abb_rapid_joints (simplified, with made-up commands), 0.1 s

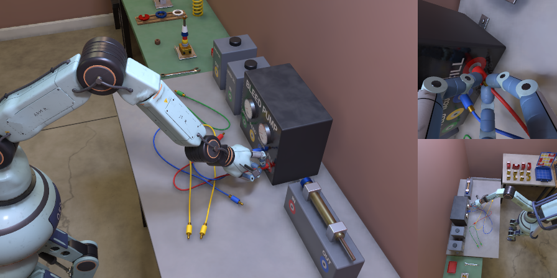R joints 7 41 97 -59 -22 -126, 678 -11 911, 71 23 -66, -68 2 -73, 3, tips 0 -16 144, 7 2 145, -4 3 141. Torso joints 278. Base. Camera 364 -894 1931, 13 70 -70, 99 -17 1
MoveAbsJ [7.4,41.1,97.4,-59.4,-22.3,-126.0], v10, fine, tool0;
g_MoveTo 3.0;
Set_thumb [0.0,-16.3,144.4];
Set_index [7.5,2.2,144.7];
Set_middle [-3.5,2.6,140.8];
Set_torso [278.2];
Set_base [0.0,0.0,0.0];

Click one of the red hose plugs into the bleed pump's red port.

MoveAbsJ [7.0,42.7,93.8,-61.9,-21.5,-122.8], v150, fine, tool0;
g_MoveTo 6.3;
Set_thumb [0.0,-9.2,141.2];
Set_index [-3.7,-2.8,138.4];
Set_middle [12.6,-15.8,125.1];
